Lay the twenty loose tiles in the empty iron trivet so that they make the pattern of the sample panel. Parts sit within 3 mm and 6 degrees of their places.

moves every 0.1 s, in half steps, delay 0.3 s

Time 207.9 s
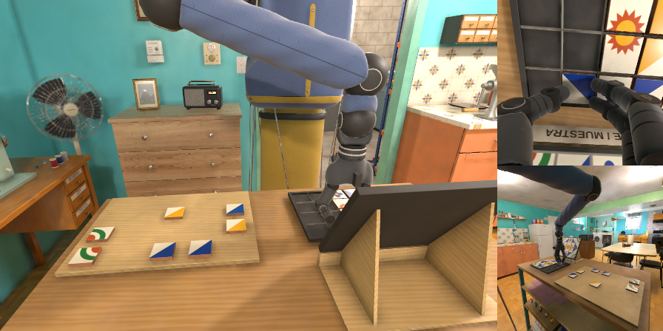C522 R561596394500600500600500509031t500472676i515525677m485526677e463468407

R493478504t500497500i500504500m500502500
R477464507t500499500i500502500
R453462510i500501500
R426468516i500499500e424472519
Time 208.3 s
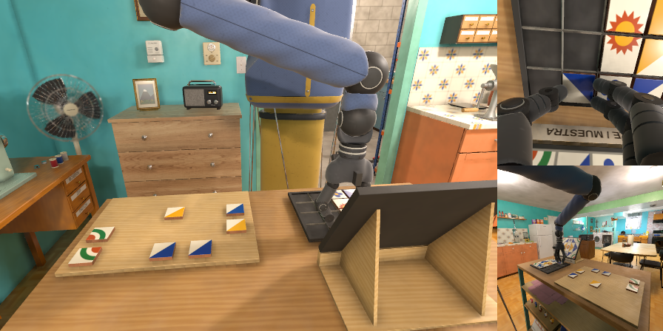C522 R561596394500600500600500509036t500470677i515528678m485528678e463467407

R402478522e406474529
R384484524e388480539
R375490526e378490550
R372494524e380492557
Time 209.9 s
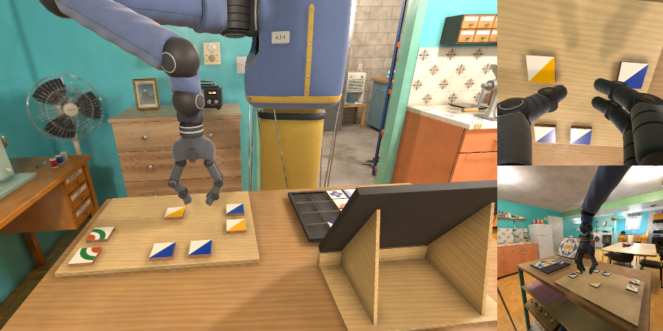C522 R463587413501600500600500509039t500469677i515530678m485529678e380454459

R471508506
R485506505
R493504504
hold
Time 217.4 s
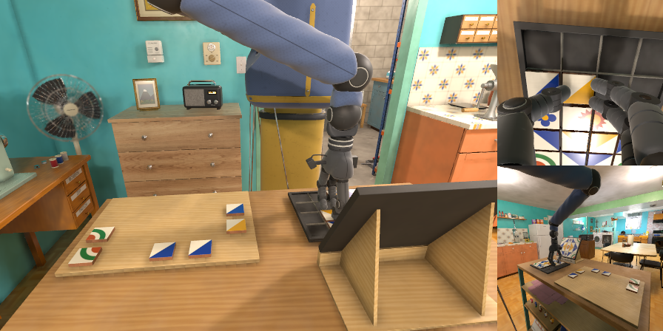C522 R559596410500600500492500600029t500474676i515525678m485525678e464460407

Rt500503499i500498499m500498499
Rt500497500i500502500m500503500
Rt500496500i500503500
Ri500503500m500504500
Rm500502500
R502492502
R500482502t500499500i500502500m500501500
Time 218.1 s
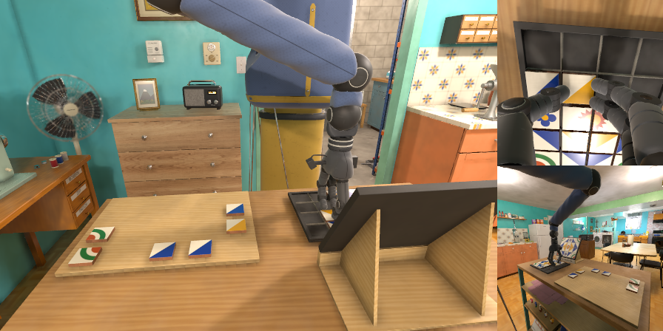C522 R559596410500600500492500600031t500473676i515526678m485526678e464460407

R486472501
R467464497e463470510
R441466493e434466517
R418472490e417474524
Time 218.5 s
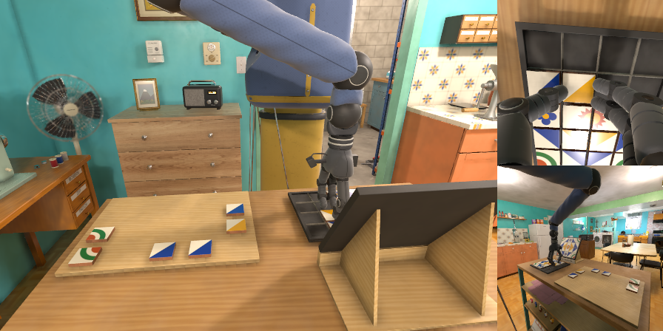C522 R559595410500600500492500600036t500470676i515528678m485528678e464459407

R396480484e395474534
R382490487e388486541
R377490482e388484547
R378498484e393490552
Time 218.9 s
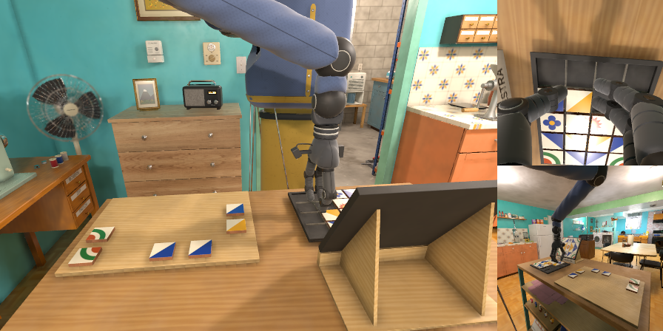C522 R546588408500600499492501600038t500469676i515530678m485529678e451451411

R386500484e398494555
R393502487e411496552
R409504487e430496544
R426510490e445502537
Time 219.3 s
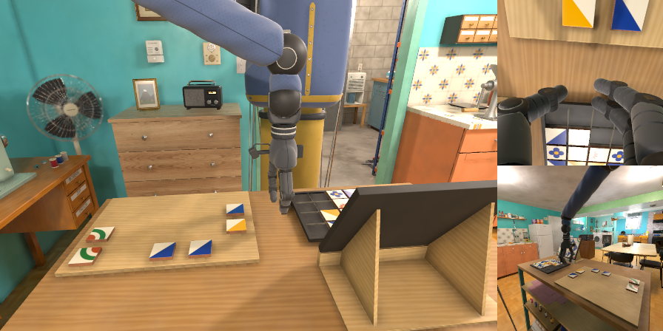C522 R519587404500600500492500600038t500469676i515530678m485529678e426448421

R445512494
R464508496
R479506498
R492504500
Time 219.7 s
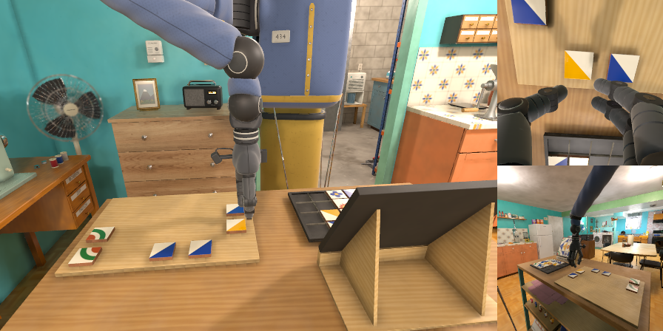C522 R498588401500600500491500600038t500469676i515530678m485529678e410447431

R498502500
hold
hold
hold
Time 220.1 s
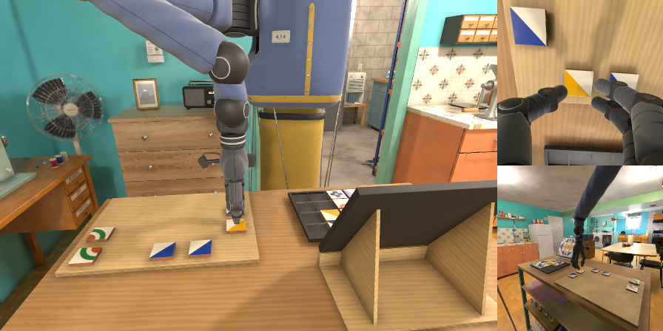C522 R492590400500600500492500600038t500469676i515530678m485529678e406448434

R503508503
R503518503
R502520502
R502518500
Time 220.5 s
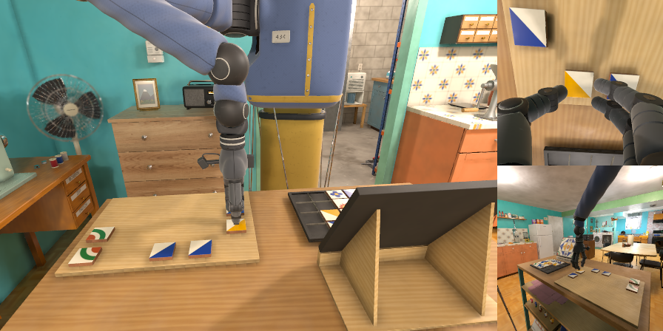C522 R492591400500600500492500600038t500469676i515530678m485529678e406448434

R502514502
R502510502
hold
hold
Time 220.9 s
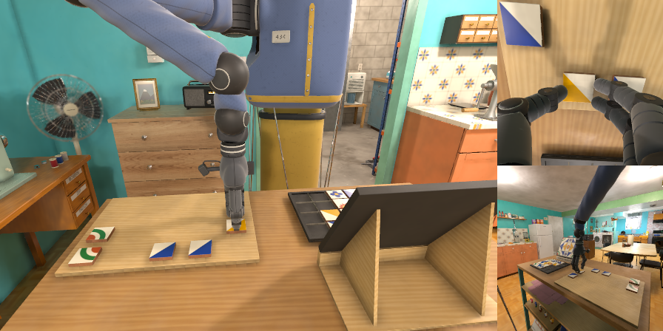C522 R492596400500600500492500600038t500469676i515530678m485529678e407452433

Rt500503501i500496500m500496500
Rt500510501i500489500m500489500
Rt500505499i500496499m500496499
Rt500507498i500494499m500494499
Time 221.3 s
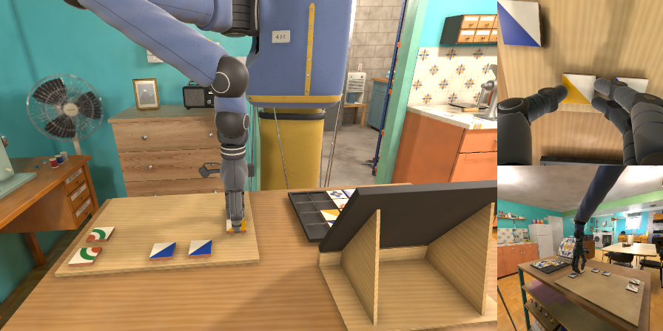C522 R492597400500600500492500600038t500470676i515530678m485529678e407453433

Rt500507497i500494498m500494498
Rt500508498m500493499
Rt500509497i500493498m500492498
hold
Rt500510497i500492498m500491498
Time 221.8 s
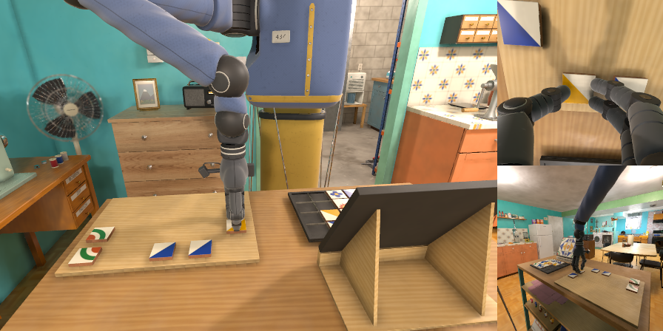C522 R492597400500600500492500600029t500474677i515525678m485525678e407453433

Rt500511496m500491497
Rt500512496i500491497m500490497
hold
Rt500514495i500490497m500489497
hold
Rt500515495i500488497m500488497
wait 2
R502494502
R505486503
R518470508e502480500
R536458515e516474490
R562460523e532482479
R587468530500500500500e550490466
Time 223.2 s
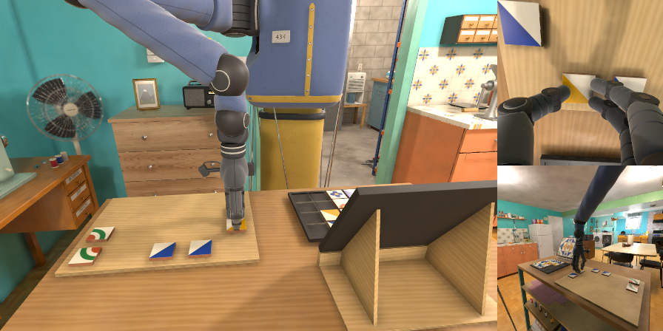C522 R492595400500600500492500600029t500474677i515524679m485524679e407452433

R607478538e572500453
R618484544e585506449
R625494546e597514446
R625498546e601516449
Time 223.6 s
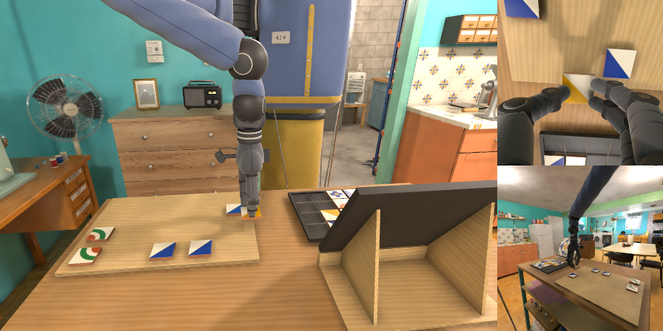C522 R505588405500600500492500600028t500474677i515524679m485524679e415447428

R620500543e605520454
R610506543e598524462
R594510535e586524471
R578514528e571526478
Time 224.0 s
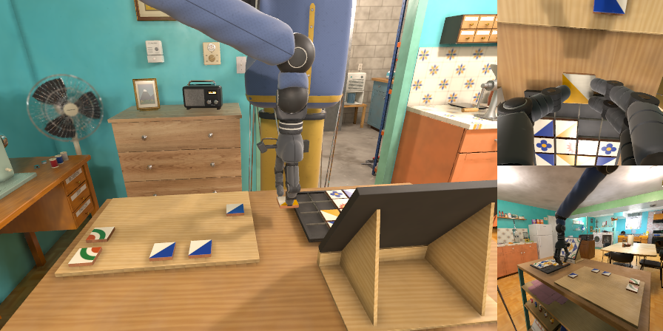C522 R528586413500600500492500600028t500474677i515524679m485524679e437449416

R556516522e548524485
R540516516
R525514509
R513510505
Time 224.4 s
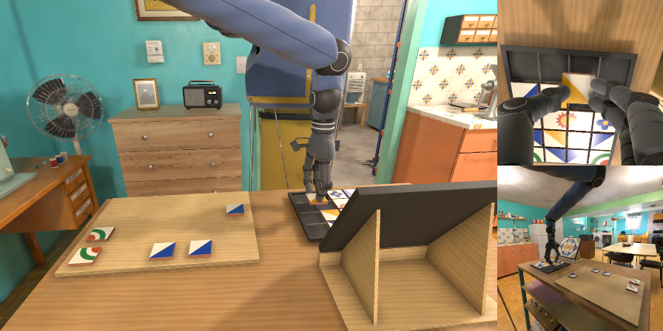C522 R552589422499600500492500600028t500474677i515524679m485524679e458454409

hold
R503500503
hold
hold
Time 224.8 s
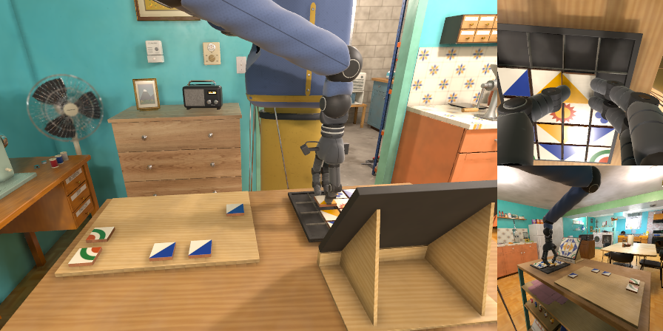C522 R558592424500600500492500600028t500474677i515524679m485524679e464457407

R502502502
R502506502
R502508502
R502508502
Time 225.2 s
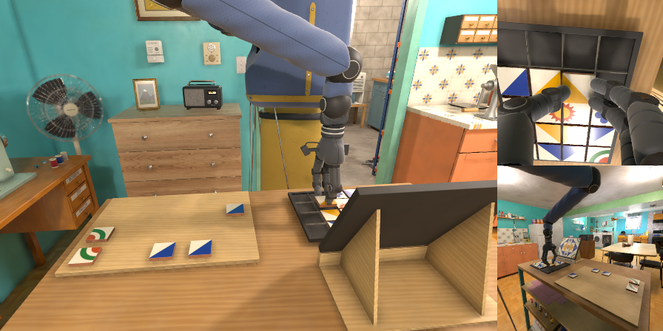C522 R558592424500600500492500600028t500474677i515524679m485524679e464457407

R502508502
R502506502
R503506503
R503504503
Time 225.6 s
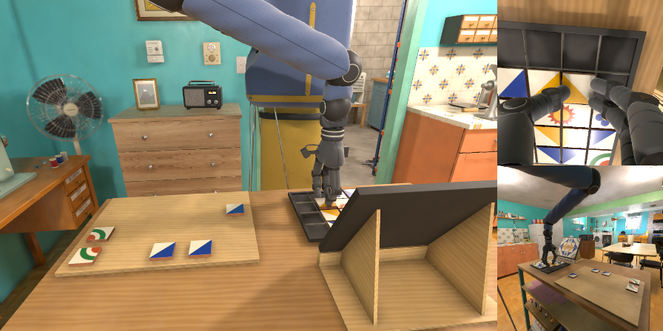C522 R558594424500600500492500600028t500474677i515524679m485524679e464459407

R502502502
hold
hold
Rt500514495i500490496m500489496
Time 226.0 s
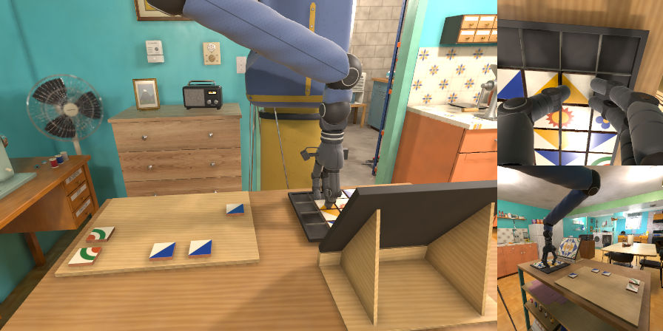C522 R558596424500600500492500600028t500474677i515524679m485524679e464460407

Rt500507498i500495498m500495498
Rt500499499i500502499m500502499
Rt500496500i500504500m500504500
Ri500505500m500505500
Rm500505500
R502494502i500502500m500502500
R502488502t500498500
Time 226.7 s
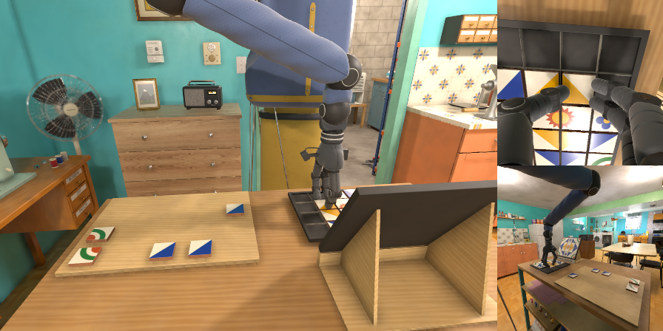C522 R558596424500600500492500600033t500472676i515526678m485526678e464461407

R494478501
R478466501
R453464500
R428468498e419466522
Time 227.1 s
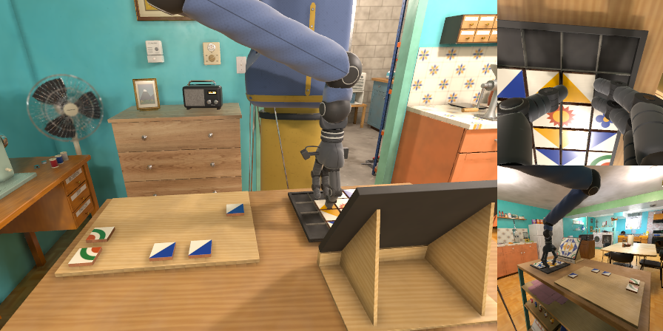C522 R558595424500600500492500600038t500469677i515529678m485529678e464460407

R405476498e403472532
R389484496e382478542
R378492494e374486552
R376494495e372488561
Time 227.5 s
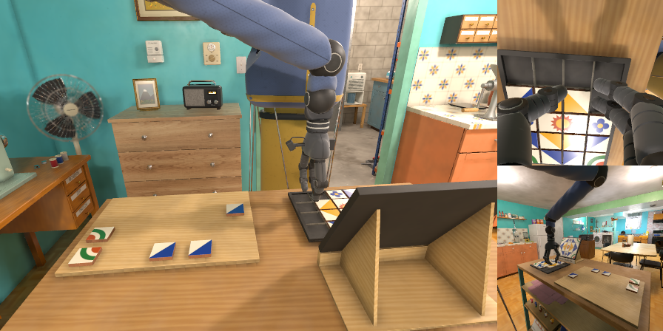C522 R545588423500600499492501600038t500469676i515529678m485529678e453453410

R380498496e379492566
R387502496e393492564
R399504496e409494561
R417508496
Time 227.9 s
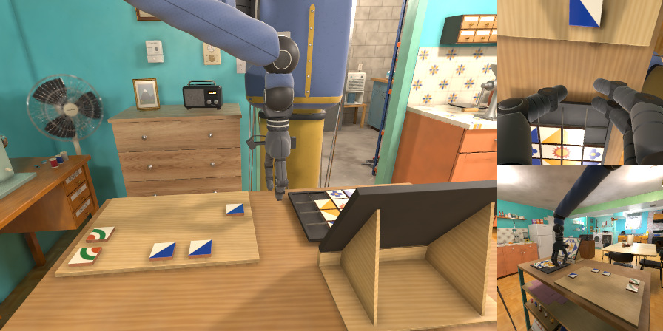C522 R518586422501600500492500600038t500469676i515529678m485529678e426449421

R436510498
R452510498
R471508500
R486506501
